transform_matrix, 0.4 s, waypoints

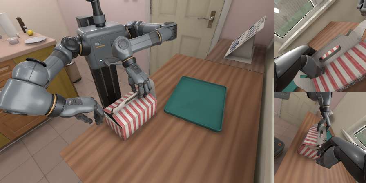R 575 -294 159, 1 10 -99, 7 99 10, 6, tips 17 36 124, 25 58 125, 6 58 125, -14 59 121. L 539 -65 132, 1 0 -100, -99 -17 0, 18, tips 17 -33 122, 25 -66 124, 6 -69 124, -14 -68 121. Base. Camera 925 -314 539, -64 41 -65, 57 82 -5
right matrix: -0.998 0.067 0.011 0.575 0.068 0.992 0.102 -0.294 -0.004 0.103 -0.995 0.159; gripper: 0.006; thumb: 0.017 0.036 0.124; index: 0.025 0.058 0.125; middle: 0.006 0.058 0.125; ring: -0.014 0.059 0.121
left matrix: 0.171 -0.985 0.005 0.539 -0.985 -0.171 -0.003 -0.065 0.004 -0.005 -1.000 0.132; gripper: 0.018; thumb: 0.017 -0.033 0.122; index: 0.025 -0.066 0.124; middle: 0.006 -0.069 0.124; ring: -0.014 -0.068 0.121
base: 0.000 0.000 0.000

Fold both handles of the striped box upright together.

right matrix: -0.998 0.067 0.010 0.577 0.068 0.992 0.102 -0.294 -0.003 0.103 -0.995 0.158; index: 0.024 0.058 0.125
left matrix: 0.171 -0.985 -0.001 0.540 -0.985 -0.171 0.003 -0.065 -0.003 0.001 -1.000 0.126; gripper: 0.001; thumb: 0.018 -0.040 0.120; index: 0.025 -0.060 0.123; middle: 0.006 -0.065 0.124; ring: -0.014 -0.065 0.121
